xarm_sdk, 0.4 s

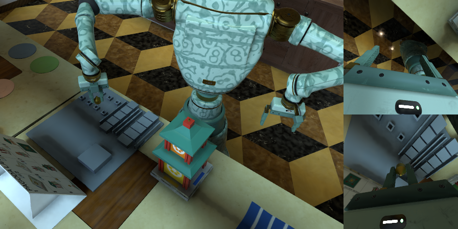R 370 -451 179, 0 -1 -100, -49 87 -1, 27. L 348 296 218, -1 -1 -100, 0 -100 1, 110. Base. Camera 1108 12 1009, -66 -12 -74, -23 97 5
right.set_servo_cartesian([369.9, -451.0, 178.7, -179.5, 0.0, -150.4])
right.set_gripper_position(210)
left.set_servo_cartesian([347.9, 296.0, 218.0, 179.6, 0.5, 0.0])
left.set_gripper_position(850)
base.move(0.0, 0.0, 0.0)

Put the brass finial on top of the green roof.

right.set_servo_cartesian([377.9, -428.8, 215.4, -179.9, 0.1, -167.9])
right.set_gripper_position(0)
left.set_servo_cartesian([348.1, 296.3, 217.9, 179.5, 0.5, 0.0])
